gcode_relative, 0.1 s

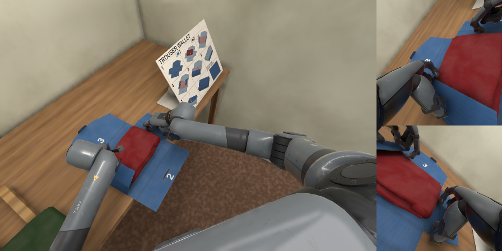R 595 -48 11, 10 10 -99, 70 70 14, 29, tips 17 15 108, 27 78 109, 6 44 75, -13 40 66. L 498 164 32, -18 -4 -98, -97 -18 18, 32, tips 17 -15 108, 27 -84 111, 6 -44 75, -13 -41 67. Base. Camera 119 -24 689, 55 -20 -81, -34 -94 0

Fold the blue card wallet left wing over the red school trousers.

T1 G91 G1 X0.0 Y0.5 Z-2.1
T2 G91 G1 X-0.8 Y-2.5 Z0.1 A-0.4 B0.2 C5.3 S31.0
T2 M100 (index) 0.1 1.2 -1.0
